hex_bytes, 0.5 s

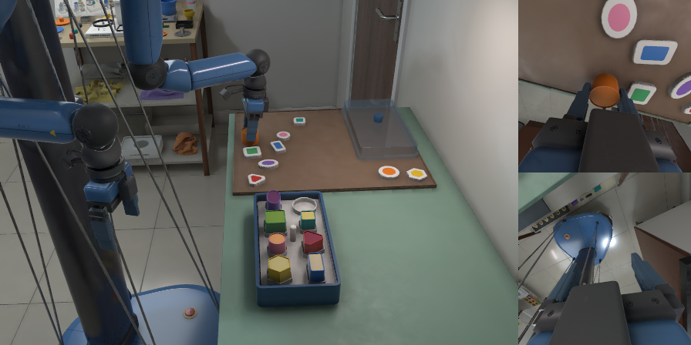R -290 627 750, 0 100 0, -23 0 -97, 94. L -51 752 1327, -13 99 -2, 17 1 -99, 50. Base. Camera 793, -2 56 83, 100 3 0

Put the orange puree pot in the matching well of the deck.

8008008008008008000007EE85D6E180480081C962800800800
